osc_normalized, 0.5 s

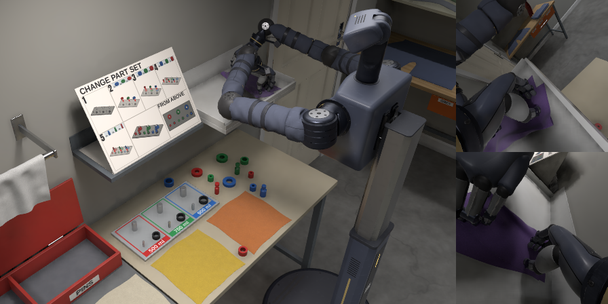R 674 -177 397, 9 1 -100, 19 98 2, 26, tips 15 26 124, 21 68 126, 4 68 125, -13 68 121, -28 70 109. L 523 -131 396, 8 -4 -100, 20 98 -3, 27, tips 15 -26 125, 21 -67 125, 4 -68 126, -13 -68 122, -27 -70 109. Base. Camera -466 1330 1431, 49 -62 -62, -76 -65 4

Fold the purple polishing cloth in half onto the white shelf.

[0.020, -0.018, -0.001, -0.004, 0.000, 0.087, 0.45, 0.000, 0.000, 0.000, 0.000, 0.000, 0.000, 0.000, 0.000, 0.000, 0.000, 0.000, 0.000, 0.000, 0.000, 0.000, 0.003, -0.069, 0.004, -0.003, -0.010, 0.088, 0.44, -0.007, -0.004, 0.003, 0.000, 0.000, 0.000, 0.000, 0.000, 0.000, 0.000, 0.000, 0.000, 0.000, 0.000, 0.000, 0.000, 0.000, 0.000]
